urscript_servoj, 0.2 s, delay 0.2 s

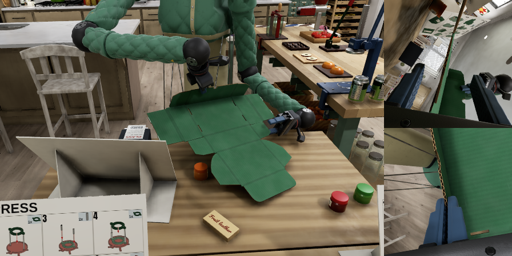R joints 67 3 -86 89 100 -101 -50, 535 245 1041, -55 -11 -83, 52 73 -44, 3. L joints -21 0 44 104 108 -82 22, 425 486 869, 77 -64 5, 22 35 91, 61. Torso joints 873. Base. Camera 1483 617 1449, -80 -35 -49, -40 92 -2
servoj([1.1703, 0.0459, -1.5056, 1.5607, 1.7443, -1.7544, -0.8661]) # right
rq_move(249) # right
servoj([-0.3683, 0.0058, 0.7747, 1.8110, 1.8906, -1.4368, 0.3810]) # left
rq_move(114) # left
set_torso([0.873])
set_base([0.000, 0.000, 0.0000])

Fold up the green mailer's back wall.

servoj([1.1709, 0.0462, -1.5059, 1.5630, 1.7456, -1.7557, -0.8626]) # right
rq_move(255) # right
servoj([-0.2644, 0.0829, 0.6748, 1.6944, 1.9559, -1.5932, 0.3486]) # left
set_base([0.000, 0.000, 0.0001])
